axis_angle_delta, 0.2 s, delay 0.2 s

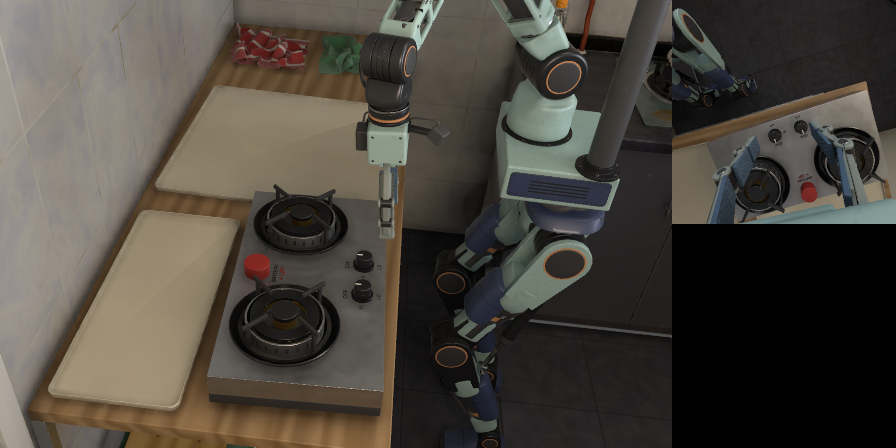R 316 411 1044, -10 0 -100, -2 100 1, 87. Base. Camera 302 1383 1785, 8 -78 -62, -99 -14 5

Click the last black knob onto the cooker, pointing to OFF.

position: -1.2 -1.8 2.1; rotation: -0.98 -0.19 -0.03 0.5; gripper: 9.0
